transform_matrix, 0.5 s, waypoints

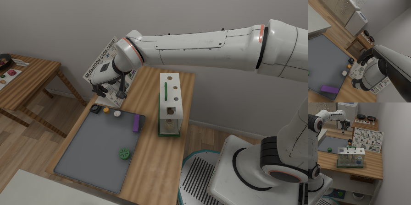R 716 105 312, 9 -12 -99, 94 34 5, 69, tips 21 22 176, 33 112 178, 9 112 177, -14 57 93, -30 55 84. Base. Camera 341 312 791, 34 -46 -82, -83 -55 -4
matrix: -0.328 0.940 0.095 0.716 0.933 0.338 -0.125 0.105 -0.149 0.047 -0.988 0.312; gripper: 0.069; thumb: 0.021 0.022 0.176; index: 0.033 0.112 0.178; middle: 0.009 0.112 0.177; ring: -0.014 0.057 0.093; little: -0.030 0.055 0.084
base: 0.000 0.000 0.000

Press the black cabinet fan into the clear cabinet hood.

matrix: -0.208 0.972 0.107 0.881 0.949 0.227 -0.217 0.137 -0.236 0.056 -0.970 0.297; gripper: 0.070; thumb: 0.021 0.021 0.176; index: 0.034 0.112 0.178; middle: 0.009 0.111 0.178; ring: -0.014 0.057 0.094; little: -0.030 0.055 0.085
